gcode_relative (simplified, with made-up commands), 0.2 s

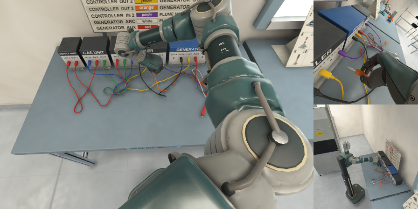R 525 -350 878, 8 -11 -99, -57 -82 5, 7, tips 15 34 124, 24 57 126, 7 55 125, -10 42 56, -22 42 51. Base. Head -37 60. Camera 107 -45 1437, 39 -30 -87, -61 -79 0

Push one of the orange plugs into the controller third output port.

G91 G1 X7.1 Y-5.8 Z0.1 A-0.3 B-0.3 C-1.0 S0.0
